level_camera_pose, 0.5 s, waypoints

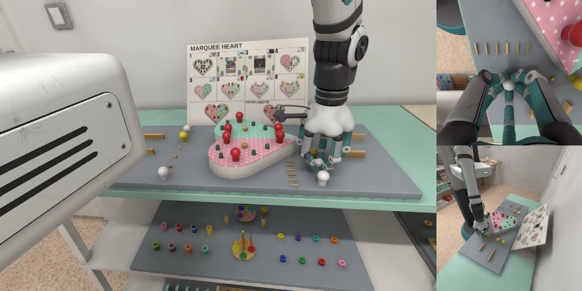R 214 332 445, 1 100 0, 89 0 46, 21, tips 0 -19 148, 18 -6 148, 11 15 148, -11 15 147, -18 -5 148. Base. Camera 1179, -4 52 85, 100 8 0
R553583361501600500589500546021t500500500i500500500m500500500r500500500l500500500 B500500500

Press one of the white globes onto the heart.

R553584361500600500589500546017t500529479i464512469m477469468r523469469l536512469
